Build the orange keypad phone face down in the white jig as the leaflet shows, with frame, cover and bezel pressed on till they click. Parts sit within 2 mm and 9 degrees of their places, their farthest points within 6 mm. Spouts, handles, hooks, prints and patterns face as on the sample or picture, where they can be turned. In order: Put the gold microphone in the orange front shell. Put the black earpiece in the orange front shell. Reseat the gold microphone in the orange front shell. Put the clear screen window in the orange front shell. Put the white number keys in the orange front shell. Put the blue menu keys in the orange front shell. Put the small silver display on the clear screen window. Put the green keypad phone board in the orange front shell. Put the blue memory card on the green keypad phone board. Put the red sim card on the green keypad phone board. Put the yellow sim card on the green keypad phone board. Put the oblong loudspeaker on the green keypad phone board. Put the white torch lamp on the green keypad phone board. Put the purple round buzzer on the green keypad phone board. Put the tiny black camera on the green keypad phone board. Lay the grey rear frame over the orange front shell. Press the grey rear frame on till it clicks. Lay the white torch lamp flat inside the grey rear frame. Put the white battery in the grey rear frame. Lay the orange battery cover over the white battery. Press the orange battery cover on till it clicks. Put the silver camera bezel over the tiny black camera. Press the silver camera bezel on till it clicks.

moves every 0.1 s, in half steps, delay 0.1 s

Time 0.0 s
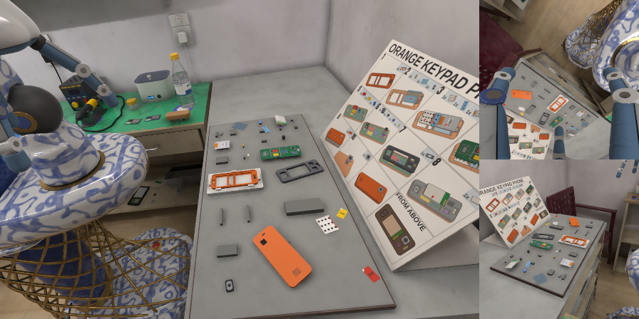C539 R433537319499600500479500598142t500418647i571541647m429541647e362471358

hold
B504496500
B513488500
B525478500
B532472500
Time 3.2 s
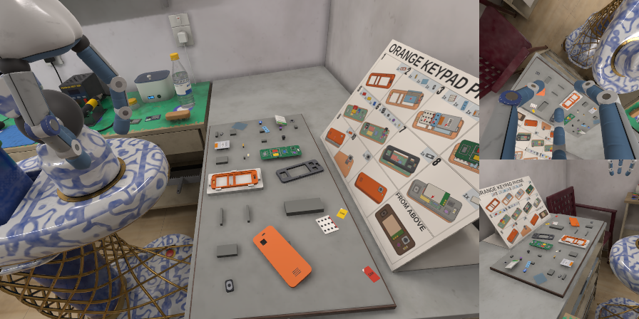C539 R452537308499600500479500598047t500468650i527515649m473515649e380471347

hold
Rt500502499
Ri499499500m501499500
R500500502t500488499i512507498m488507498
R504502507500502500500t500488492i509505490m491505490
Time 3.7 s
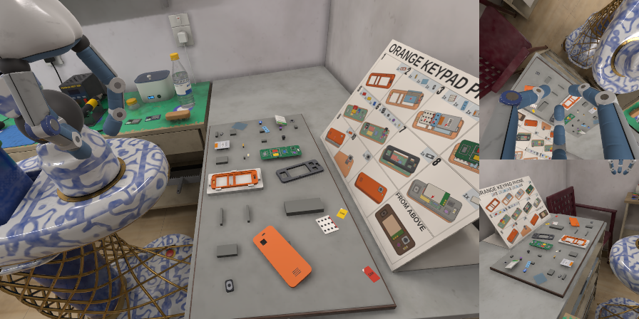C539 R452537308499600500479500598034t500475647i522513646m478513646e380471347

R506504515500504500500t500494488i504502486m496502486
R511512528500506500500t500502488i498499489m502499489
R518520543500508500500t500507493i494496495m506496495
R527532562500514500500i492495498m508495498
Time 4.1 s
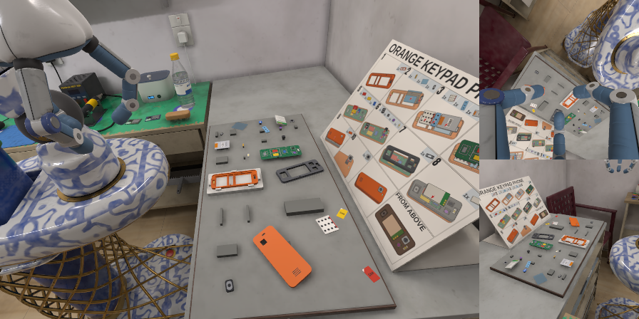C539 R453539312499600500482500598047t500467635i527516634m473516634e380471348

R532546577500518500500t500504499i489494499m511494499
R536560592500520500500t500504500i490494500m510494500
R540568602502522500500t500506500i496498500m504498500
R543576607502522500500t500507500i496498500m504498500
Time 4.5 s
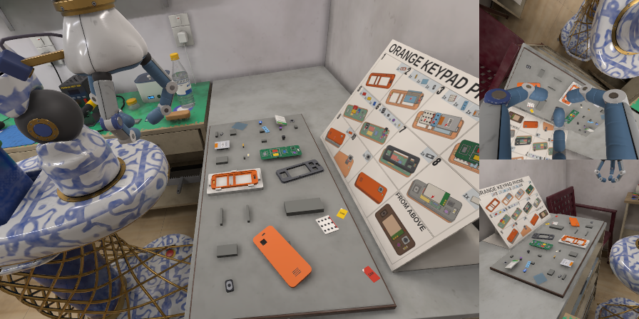C539 R461551331499600499496501600025t500474633i516509633m484509633e385470350

R545582606501522498500t500510500
R543586607501524498500t500504497i492495495m509495495
R544588609502524500500t500501500i499499500m501499500
R543592607502522500500t500501499i499499499m501499499
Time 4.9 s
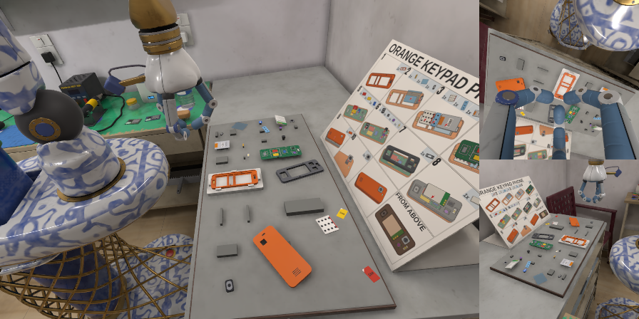C539 R471569354499600499514502599012t500483631i511506631m490506631e402468357

R544596609503522497500t500509495i490494493m509494493
R543596607503524497500t500501500i502501501m498501501
R543596607504524499500t500500502
R539590598502520500500
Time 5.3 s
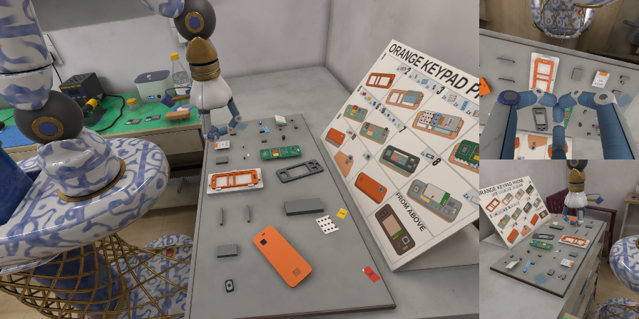C539 R480590378498600499531502595006t500486630i509504630m491504629e424473371

R534580586501518498500i503502502
R527566570503516497500
R520550553503512497500
R514534536501508498500
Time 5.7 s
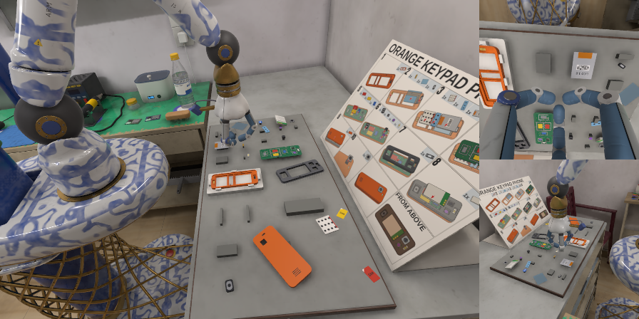C539 R487606395499600499543501590014t500485632i513507632m487507632e437482383

R509520522
R506508509502502500500
R502502501
hold
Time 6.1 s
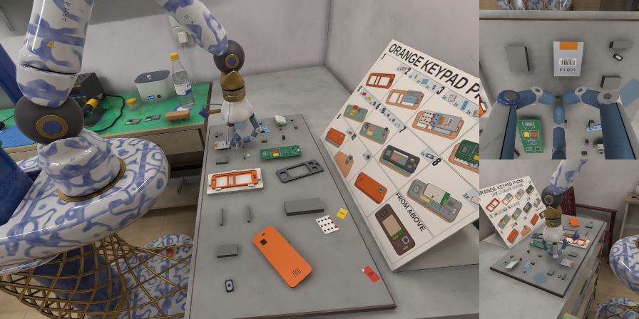C539 R489610399499600500546501589014t500485632i513507632m487507632e439484386

hold
R501498498
R503500495
R505504495498500499500
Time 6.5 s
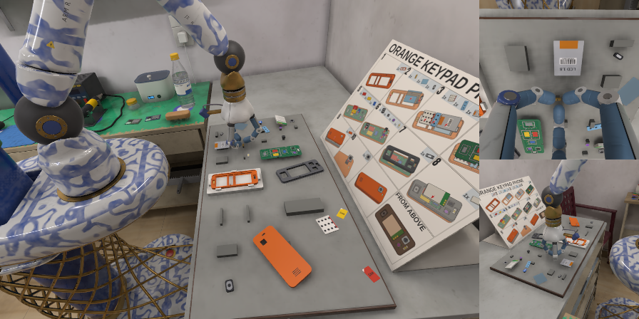C539 R489610398499600500546500589014t500485632i513507632m487507632e440484385

R505508497
R502510500
R500508500
hold
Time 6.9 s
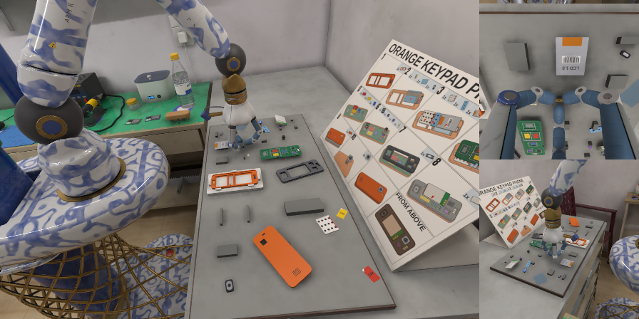C539 R490612398500600499546501589014t500485632i513507632m487507632e441485386

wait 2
Rt500505500i496498500m504498500
hold
Rt500505500i496498500
Rt500505500i496498500m504498500
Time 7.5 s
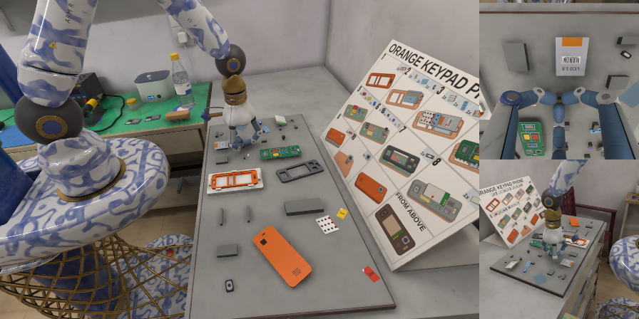C539 R490612398500600499546501589006t500489632i510506633m490506632e441485386

Rt500505500i496498500m504498500
Rt500500499i499500500m501500500
Rt500501498i498499497m501499498
hold
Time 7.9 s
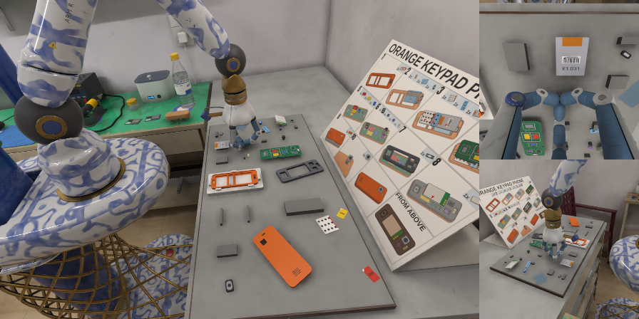C539 R490612398500600499546501589003t500491633i509505634m492505633e441485386

Rt500501499
R500496500i498499499
R502494500
R501490498e493498504
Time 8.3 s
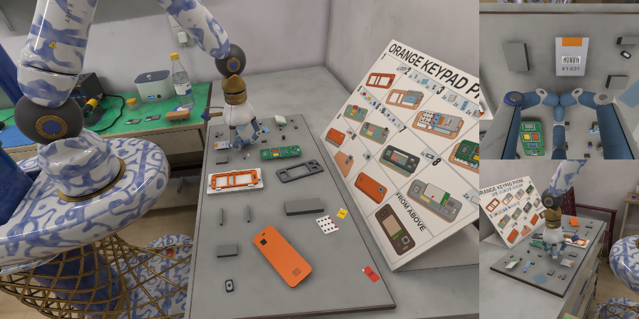C539 R490612398500600499546501589003t500491632i508505632m491505632e440485386

R500486498
R498480500
R497478495
R496476491
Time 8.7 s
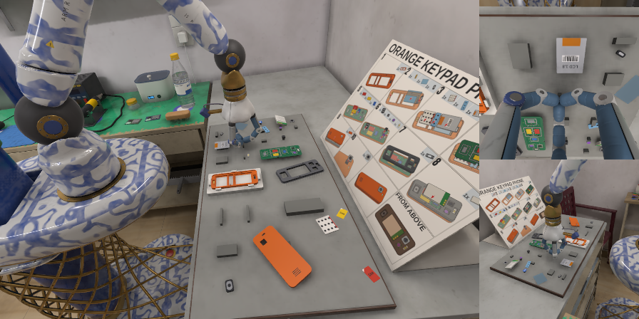C539 R490609398500600499546501589003t500491632i508505632m491505632e438483386

R492476481
R484480469
R475486454
R470494441
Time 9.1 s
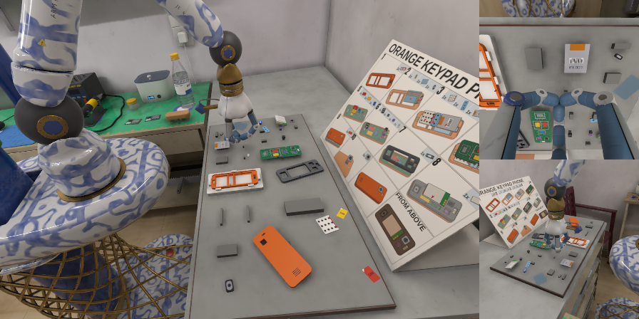C539 R488604394500600499546501589003t500491632i508505632m491505632e434480382

R464502426
R458510415
R457514413
R461516421
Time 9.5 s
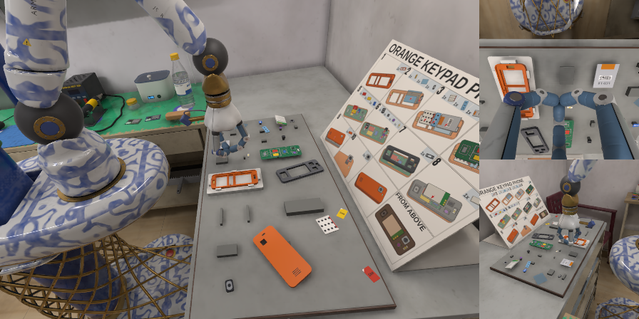C539 R478605376500600500546500589003t500491632i508505632m491505632e430475372

R468516434
R474516449
R481514463
R489510478
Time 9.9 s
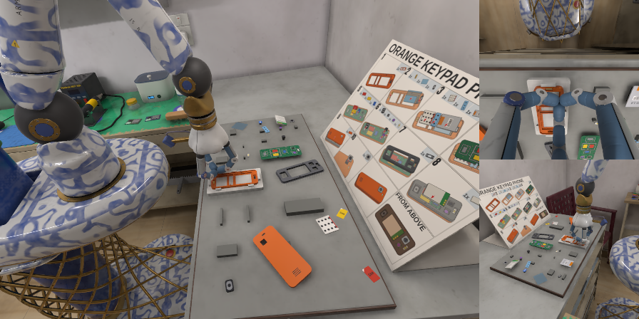C539 R471608362500600500546500589003t500491632i508505632m491505632e430475367

R493506489
hold
R500500498
hold
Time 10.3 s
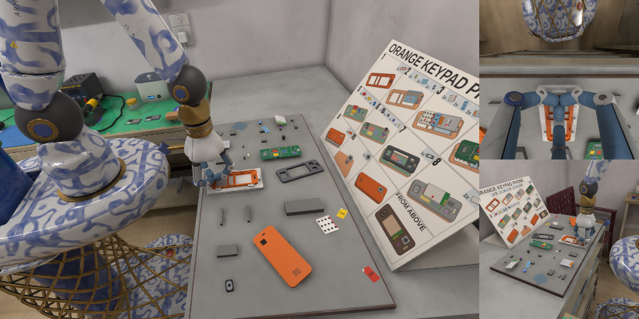C539 R470609360500600499546501589003t500491632i508505632m491505632e430475367

hold
R500500500
R498502500
R496502499
R496502499
R498502499
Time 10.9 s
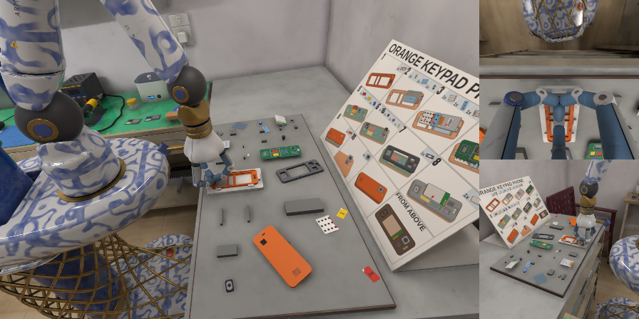C539 R470609360500600499546501589003t500491632i508505632m491505632e430475367

R500502500
hold
R500500500
hold
hold
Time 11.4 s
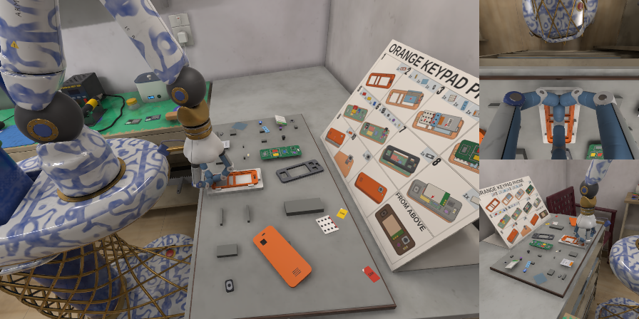C539 R469610360500600499546501589003t500491632i508505632m491505632e431475367

hold
hold
R500498500
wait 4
R500502500
hold
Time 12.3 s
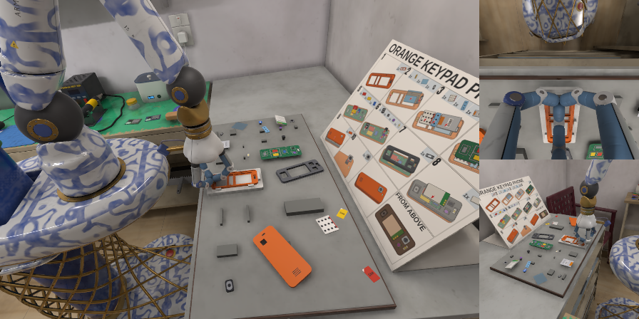C539 R469610360500600499546501589003t500491632i508505632m491505632e431475367

Ri499499500
hold
hold
hold
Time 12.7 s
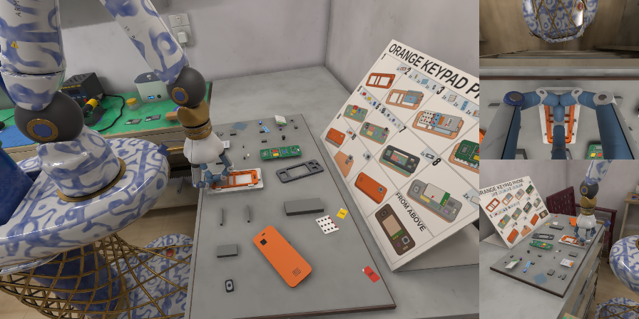C539 R469610360500600499546501589003t500491632i508505632m491505632e431475367

R498498500
hold
R500500500
hold
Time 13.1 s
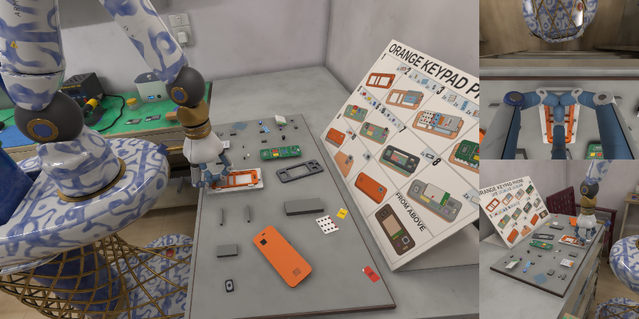C539 R469610360500600499546501589003t500491632i508505633m491505632e431475367

hold
hold
Rt500501500i499500500m501500500
Rt500499500i501500500m499500500
Rt500498500i501501500m499501500
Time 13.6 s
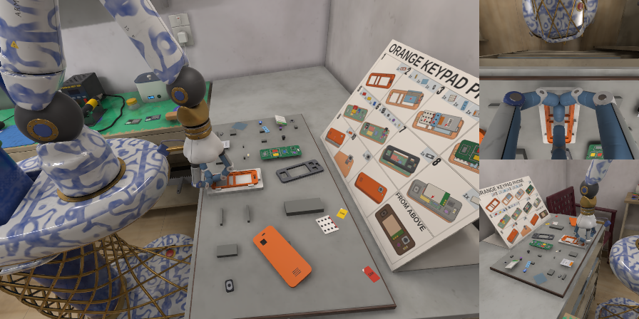C539 R469610360500600499546501589003t500491633i509505633m491505632e431475367

Rt500497500i502501500m498501500
Rt500496500i504502500m496502500
Rt500496500i504502500m497502500
Ri503502500m498501500
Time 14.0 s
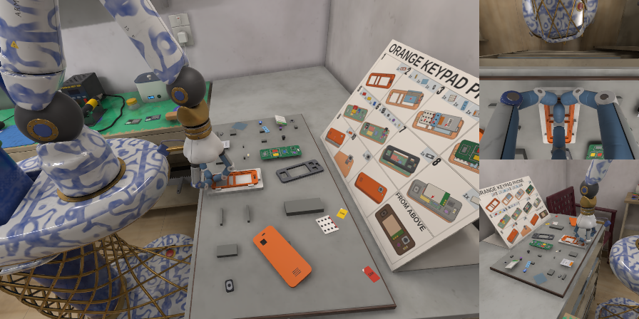C539 R469610360500600499546501589010t500487633i511506633m489506632e431475367

hold
R500498500
hold
R500496500
R500494500
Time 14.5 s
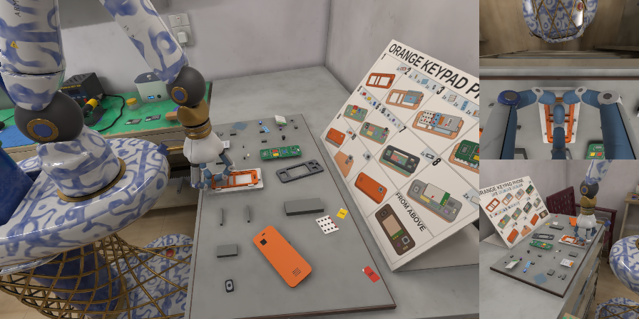C539 R469610360500600499546501589014t500485633i513507633m487507632e430475367

R500494500
R500494500
R500494500
R500494500
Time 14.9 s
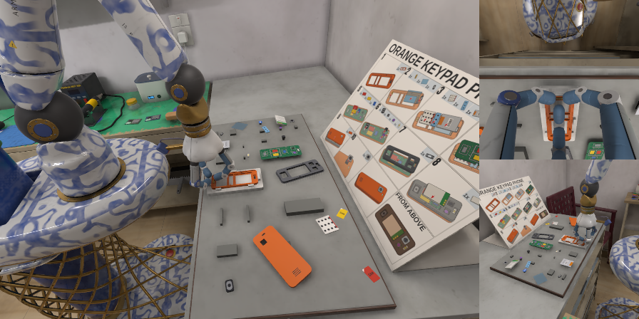C539 R469608360500600499546501589014t500485633i513507633m487507632e429474366

hold
hold
hold
R500500498498502500500t500494500i504503500m495503501
R501500498498506499500t500492500i507504500m493505501
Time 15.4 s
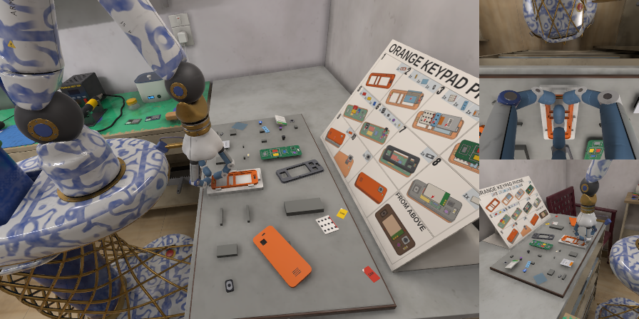C539 R469608360500600499546501589014t500485633i513508633m487507632e428474367

R501500496496512499500t500493500m493504500
R500500492493520497500
R504500489491528496500
R505500486489536496500
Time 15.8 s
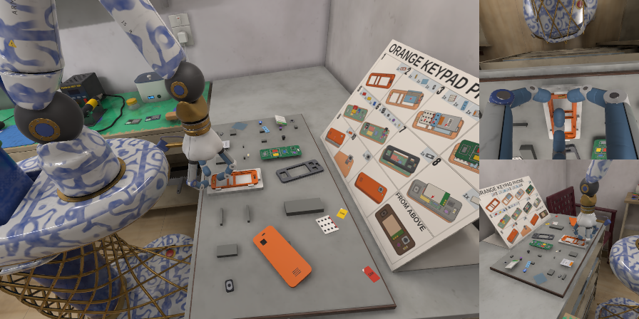C539 R470608358501600495556504583029t500477633i520511633m480511632e428474369

R505500486487540497500e502506536
R503500487487540497500
R502500489489532496500
R502502491491524498500
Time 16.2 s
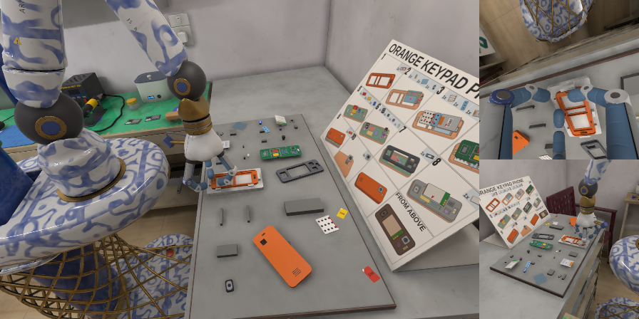C539 R471608355501599485578508562030t500477633i520511633m480511632e429476376

R503502493494516499500
R503500497496508499500
R501498498498504499500
hold
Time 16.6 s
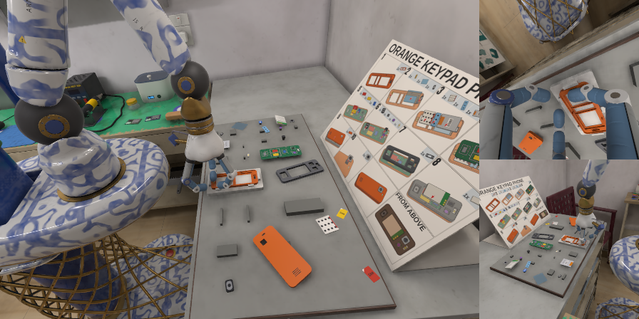C539 R471608354500598481584510553030t500477633i520511633m480511632e429477378

hold
R498502500
R498504500
R500506500
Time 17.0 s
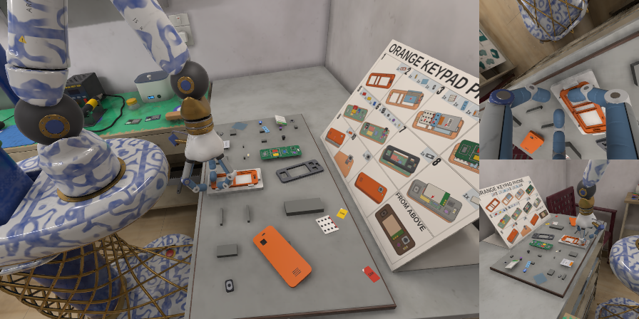C539 R471608354500598481584510553030t500477633i520511633m480511632e430477378

R500508500
R500506500
hold
R500502500
hold
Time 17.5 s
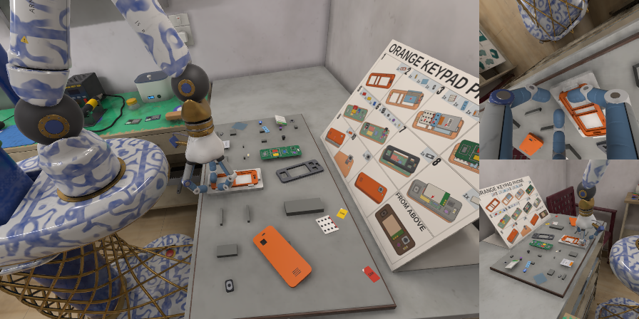C539 R471609354500598481584510553030t500477633i519511632m480511632e431477379

Ri501501501
hold
Ri502501502
hold
R498502499
Ri502502502
R498502500500500500500
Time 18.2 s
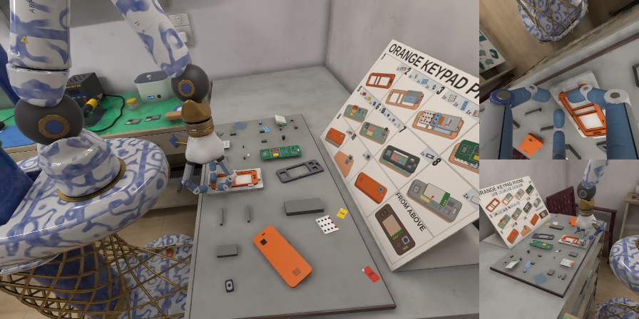C539 R471609354501598481584510553030t500477633i519511632m480511632e431477379

R496502501i503501502
hold
R498500499i504501503
R498498499
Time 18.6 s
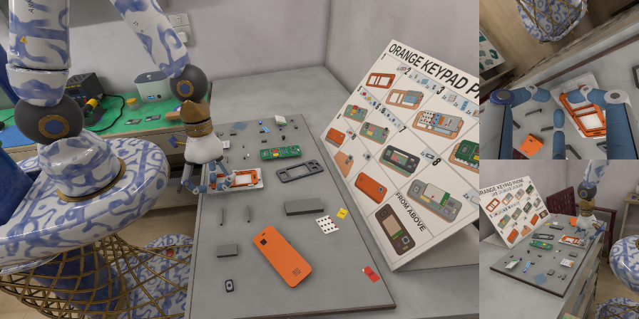C539 R470609354501598482584509553030t500477633i518512632m480511632e430477378

R498494500i504501503
R497492505i504500502
R496492511
R496494517i499499499
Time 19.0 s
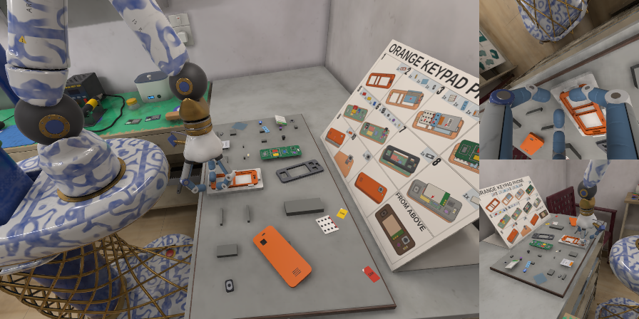C539 R470608355501598481584510553032t500477633i522513635m480511632e428476378

R495496524i498499498
R494496526
R495498522
R497500513
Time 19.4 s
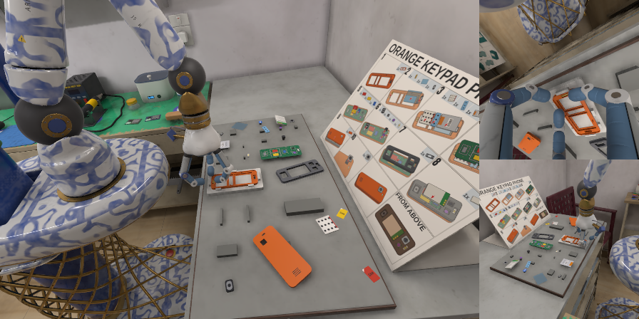C539 R469607360501598481584510553031t500477633i521512633m480511632e426476380

Ri499500500
hold
hold
R501498504t500494500i505503500m495503500
R500494510502498500500t500489502i510506503m490506503
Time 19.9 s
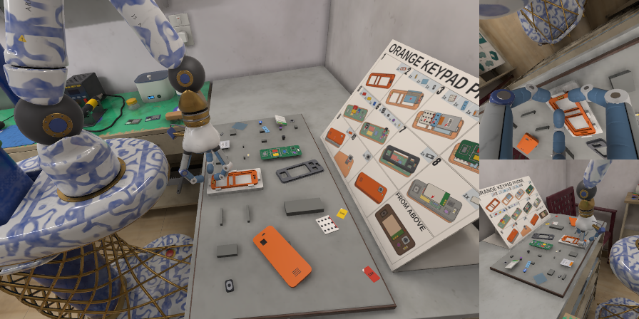C539 R469607361501598481584510553031t500477633i520512633m480512632e426476381

R503492520502494501500t500487507i514508509m486508510
R502488528502492501500t500485513i514508513m486508514
R505484540504490501500i510506510
R505482550506488501500
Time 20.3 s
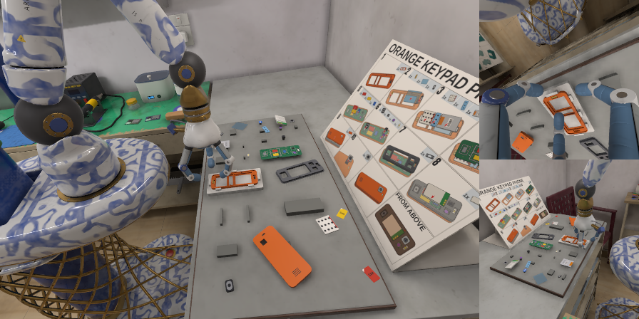C539 R469605366501599483582509557066t500460643i536521644m464521644e423475380

R506484560506486501500m499501501
R507486566507484503500
R508490568507484503500t500498500
R508494568508484500500
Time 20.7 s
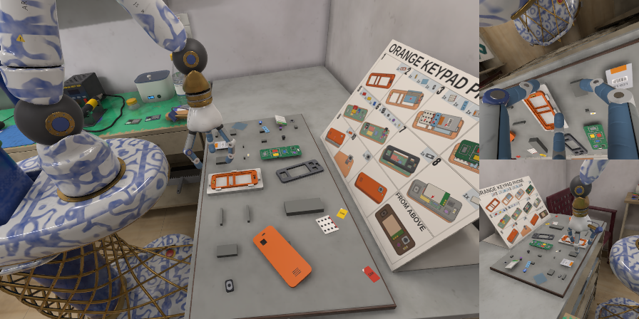C539 R471602380501599488575507566072t500457646i539523646m462522647e421474381

R506496570508482500500
R506498570508482500500e503506522
R508500568508482500500e503508524
R508500568508484500500
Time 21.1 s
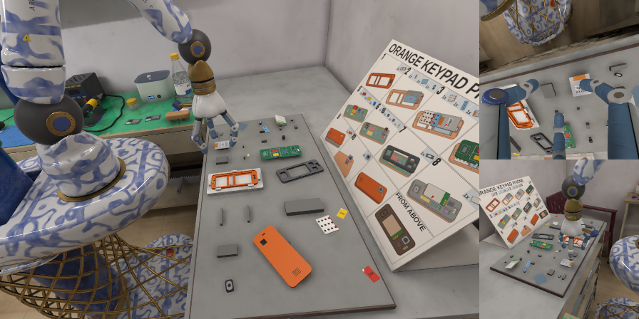C539 R473601395502600493565504576073t500455647i539523646m462522647e421476386

R508500568508484500500
R506502570508482500500
R506508568508482500500
R508512568508484500500
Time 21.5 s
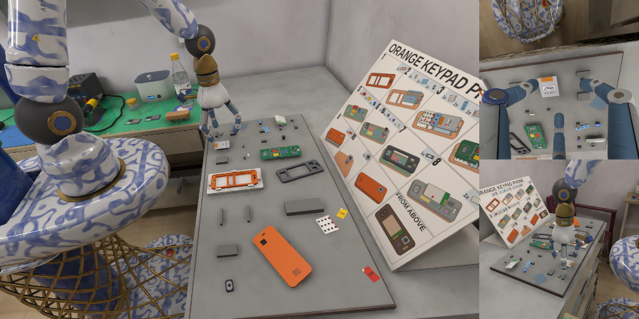C539 R474602411503600498555500584073t500455647i539523646m462522647e424478390

R508514562508486498500
R506516554508486498500
R504514542506490499500
R503512532504492499500
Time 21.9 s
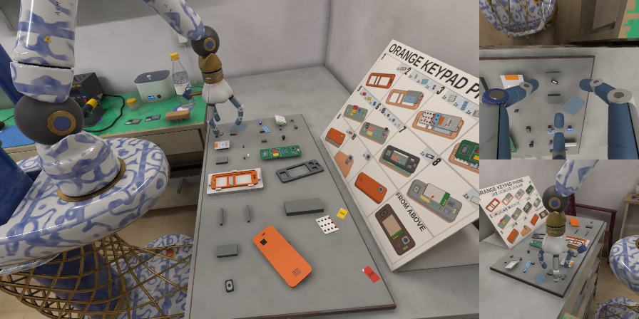C539 R476605424503600503545496589073t500455647i539523646m462522647e427482395

R501510522504494499500
R503508514
R501504506
hold
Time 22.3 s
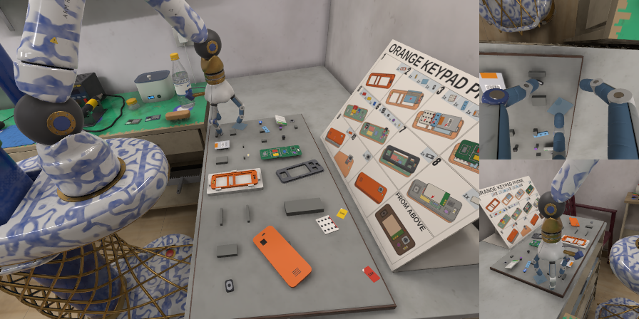C539 R477608428503600505542494590073t500455647i539523646m462522647e428483397

hold
hold
R501502498
R501504496
R501506498
